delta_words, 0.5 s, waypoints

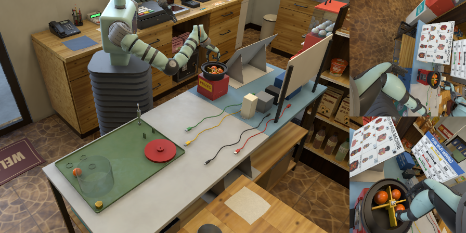R 236 830 1608, 0 100 0, 98 1 -20, 26, tips 13 12 105, 13 64 105, 5 36 61. L -7 689 1993, 34 8 -94, -39 -89 -22, 81, tips 13 10 103, 18 -89 104, 3 -90 105. Base. Camera 1063, 0 62 79, 100 -1 0

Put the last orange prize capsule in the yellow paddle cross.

R left 86 up 13 near 185 cw 11 open 9t500494500i500508500m500500500 L near 1 tipaway 0m500500500 B500500500
